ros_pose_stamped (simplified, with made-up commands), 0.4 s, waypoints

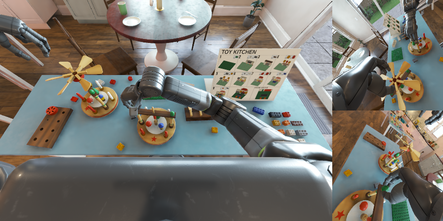R 323 147 232, 0 0 -100, 36 93 0, 12, tips 15 32 124, 24 59 125, 7 59 126, -10 43 56, -22 42 51. L 432 469 422, 0 0 -100, -42 91 0, 44, tips 15 -17 124, 24 -76 125, 6 -76 126, -10 -40 66, -21 -39 60. Base. Head 0 62. Camera 57 4 705, 47 0 -88, 0 -100 0
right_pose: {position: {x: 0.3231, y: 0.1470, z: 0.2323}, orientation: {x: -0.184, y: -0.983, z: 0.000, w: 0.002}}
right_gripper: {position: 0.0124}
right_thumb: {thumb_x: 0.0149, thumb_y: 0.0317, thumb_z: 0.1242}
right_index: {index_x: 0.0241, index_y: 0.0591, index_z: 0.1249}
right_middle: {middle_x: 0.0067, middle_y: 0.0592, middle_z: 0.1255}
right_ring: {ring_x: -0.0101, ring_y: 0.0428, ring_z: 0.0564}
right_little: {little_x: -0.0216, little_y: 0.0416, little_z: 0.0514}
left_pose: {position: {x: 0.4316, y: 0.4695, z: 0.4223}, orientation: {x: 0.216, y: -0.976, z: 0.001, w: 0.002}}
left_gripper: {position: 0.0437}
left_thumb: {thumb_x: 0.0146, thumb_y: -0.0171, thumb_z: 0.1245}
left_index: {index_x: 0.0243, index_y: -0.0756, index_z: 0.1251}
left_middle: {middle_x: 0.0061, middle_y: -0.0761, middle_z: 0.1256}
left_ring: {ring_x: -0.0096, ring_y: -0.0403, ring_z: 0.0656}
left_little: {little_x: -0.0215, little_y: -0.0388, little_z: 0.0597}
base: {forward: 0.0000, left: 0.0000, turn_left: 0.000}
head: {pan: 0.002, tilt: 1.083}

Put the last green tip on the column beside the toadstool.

right_pose: {position: {x: 0.3242, y: 0.1483, z: 0.2303}, orientation: {x: -0.184, y: -0.983, z: -0.021, w: -0.005}}
right_gripper: {position: 0.0000}
right_thumb: {thumb_x: 0.0169, thumb_y: 0.0427, thumb_z: 0.1212}
right_index: {index_x: 0.0231, index_y: 0.0551, index_z: 0.1239}
right_middle: {middle_x: 0.0061, middle_y: 0.0535, middle_z: 0.1231}
right_ring: {ring_x: -0.0102, ring_y: 0.0429, ring_z: 0.0562}
right_little: {little_x: -0.0211, little_y: 0.0416, little_z: 0.0516}
left_pose: {position: {x: 0.4316, y: 0.4695, z: 0.4223}, orientation: {x: 0.217, y: -0.976, z: 0.001, w: 0.001}}
left_gripper: {position: 0.0438}
left_thumb: {thumb_x: 0.0147, thumb_y: -0.0165, thumb_z: 0.1245}
left_index: {index_x: 0.0243, index_y: -0.0753, index_z: 0.1250}
left_middle: {middle_x: 0.0060, middle_y: -0.0760, middle_z: 0.1256}
left_ring: {ring_x: -0.0097, ring_y: -0.0395, ring_z: 0.0654}
left_little: {little_x: -0.0208, little_y: -0.0395, little_z: 0.0588}
base: {forward: -0.0001, left: 0.0000, turn_left: 0.000}
